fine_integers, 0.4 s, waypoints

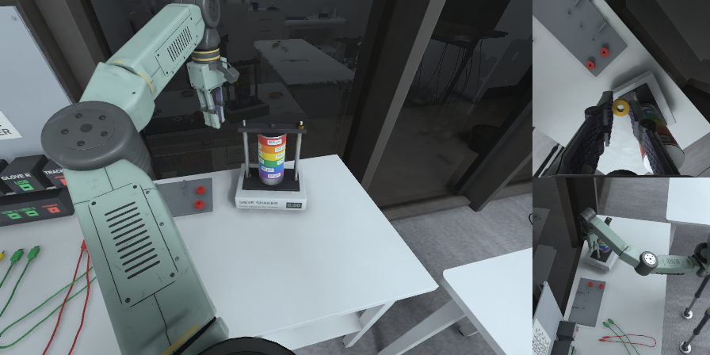R 838 -3 1052, 0 0 -100, 72 -69 0, 21. Base. Head -12 42. Camera 238 -17 1355, 73 -15 -67, -21 -98 0
83807,-344,105153,28885,12306,-32,2138,0,0,0,-2096,7318

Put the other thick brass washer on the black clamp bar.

83465,-6034,108385,28899,12301,-20,1172,-3,-12,1,-2092,7318
